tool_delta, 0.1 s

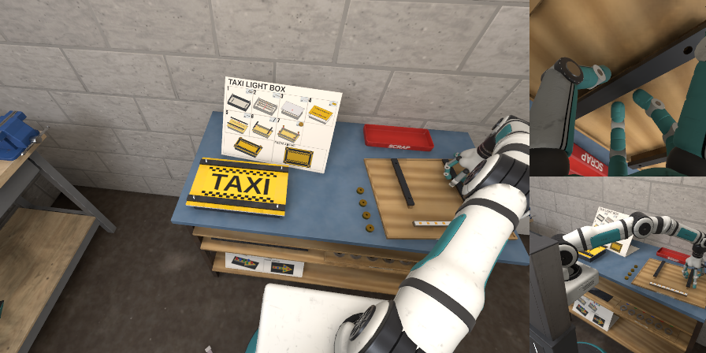R 705 763 555, -1 100 3, -100 -1 0, 37, tips 0 -26 147, 109 -36 132, 16 21 146, -15 21 146, -110 -36 132. Base. Head 8 53. Camera 796, 0 80 60, 100 0 0

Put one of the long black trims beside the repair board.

R499500471500500500499t500499500i503499497m500500500r500500500l498499498 B500500500 E500500
